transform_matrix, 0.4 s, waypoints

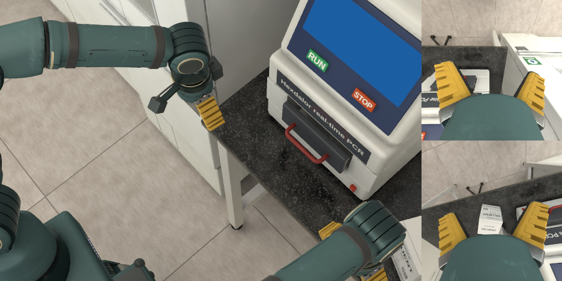R 560 -285 1148, 0 0 -100, 0 100 0, 87. L 519 133 1155, 2 2 -100, 2 100 2, 87. Camera 294 -376 2127, 18 39 -90, 83 -56 -8
right matrix: -1.000 -0.001 0.000 0.560 -0.001 1.000 0.000 -0.285 0.000 0.000 -1.000 1.148; gripper: 0.087
left matrix: -1.000 0.023 0.019 0.519 0.024 0.999 0.021 0.133 -0.019 0.021 -1.000 1.155; gripper: 0.087

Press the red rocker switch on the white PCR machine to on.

right matrix: -1.000 -0.001 0.000 0.561 -0.001 1.000 0.000 -0.285 0.000 0.000 -1.000 1.148
left matrix: -0.967 0.190 0.170 0.538 0.217 0.964 0.155 0.086 -0.135 0.187 -0.973 1.118; gripper: 0.012
